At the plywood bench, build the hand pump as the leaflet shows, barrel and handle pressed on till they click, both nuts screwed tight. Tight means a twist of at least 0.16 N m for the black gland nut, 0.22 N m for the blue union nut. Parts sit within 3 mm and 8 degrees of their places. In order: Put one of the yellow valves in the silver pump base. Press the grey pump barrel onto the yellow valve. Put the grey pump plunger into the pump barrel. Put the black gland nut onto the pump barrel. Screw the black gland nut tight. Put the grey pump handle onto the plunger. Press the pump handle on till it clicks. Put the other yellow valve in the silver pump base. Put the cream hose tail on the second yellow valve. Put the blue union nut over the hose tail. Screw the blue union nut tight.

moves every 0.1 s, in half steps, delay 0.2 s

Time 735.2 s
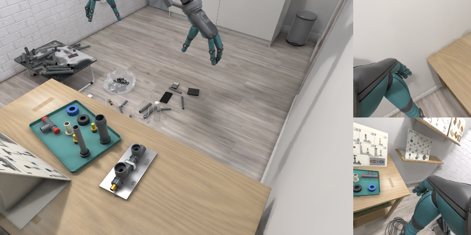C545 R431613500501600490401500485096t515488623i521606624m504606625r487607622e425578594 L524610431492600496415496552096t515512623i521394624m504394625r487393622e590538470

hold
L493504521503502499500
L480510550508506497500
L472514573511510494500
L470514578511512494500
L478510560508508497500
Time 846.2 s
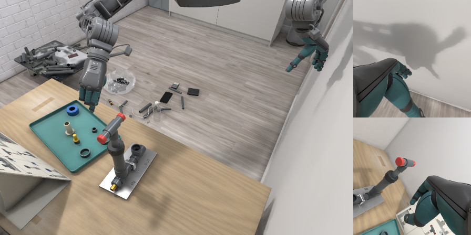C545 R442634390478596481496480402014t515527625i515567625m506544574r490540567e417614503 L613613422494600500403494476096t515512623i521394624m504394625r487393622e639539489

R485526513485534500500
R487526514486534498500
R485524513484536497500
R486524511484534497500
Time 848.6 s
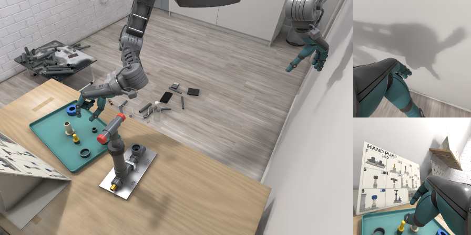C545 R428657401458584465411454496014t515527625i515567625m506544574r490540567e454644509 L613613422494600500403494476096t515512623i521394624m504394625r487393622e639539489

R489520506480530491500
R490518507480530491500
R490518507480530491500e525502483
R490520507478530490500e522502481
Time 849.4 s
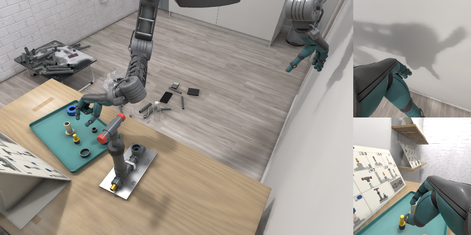C545 R423665404452578460416473547014t515527625i515567625m506544574r490540567e467647502 L613613422494600500403494476096t515512623i521394624m504394625r487393622e639539489

R490518502478528490500
R490516502478526490500
R490516502481524489500
R493512501484520491500
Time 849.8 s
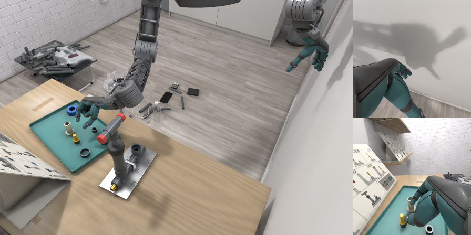C545 R421669404449575458427488567014t515527625i515567625m506544574r490540567e473647498 L613613422494600500403494476096t515512623i521394624m504394625r487393622e639539489

R496510500490516493500
R498504499493508497500
hold
R500500500500500500500
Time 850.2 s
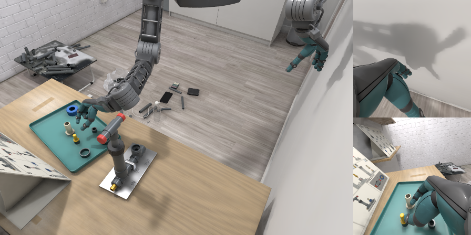C545 R419671404448574457436500577014t515527625i515567625m506544574r490540567e476646494 L613613422494600500403494476096t515512623i521394624m504394625r487393622e639539489

R500502500
hold
R498504499
R487520490
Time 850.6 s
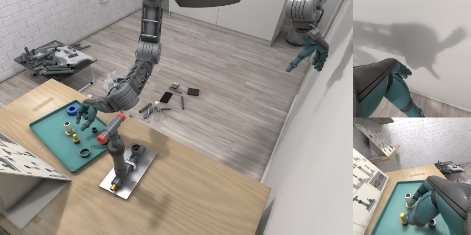C545 R419671404448573457437501577014t515527625i515567625m506544574r490540567e476646494 L613613422494600500403494476096t515512623i521394624m504394625r487393622e639539489

R478538480
R474542475
R477534479t500506500i500496500
R486522487501500498500
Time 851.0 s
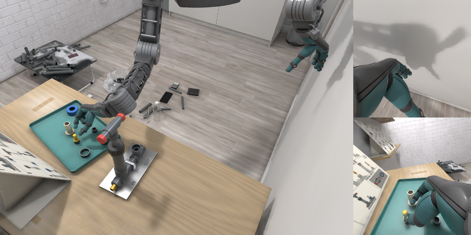C545 R416677402448573457437500577014t515527625i515567625m506544574r490540567e475645492 L613613422494600500403494476096t515512623i521394624m504394625r487393622e639539489

Rt500506500i500495500
R498502499t499505500i500495500
Rt499505500i500495500
Rt500505500i501495500
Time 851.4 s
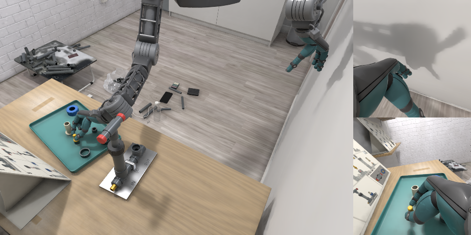C545 R414680399448574457437501577006t516533625i515563625m506544574r490540567e474644488 L613613422494600500403494476096t515512623i521394624m504394625r487393622e639539489

Rt500501500
Rt501505498i501495498m500500499r500500499
Rt501509497i501492497m500500497r500500497
Rt501511496i501492497
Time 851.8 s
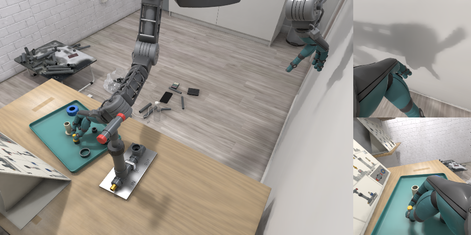C545 R414681399448574457437501577002t515535625i516559626m506544574r490540567e474644488 L613613422494600500403494476096t515512623i521394624m504394625r487393622e639539489

Ri501491497m500500497r500500497
Rm500500497r500500497
Rm500500497
R500496500m500500497r500500497
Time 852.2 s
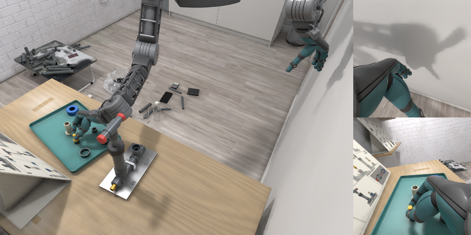C545 R414681399448574457437501577000t515536624i516559625m506544571r490540563e474644488 L613613422494600500403494476096t515512623i521394624m504394625r487393622e639539489

R503474499502498501500
R507454499503492499500m500500497r500501497
R525448493506482496500e485504520
R542454488509470495500m500500497r500501497e469504526
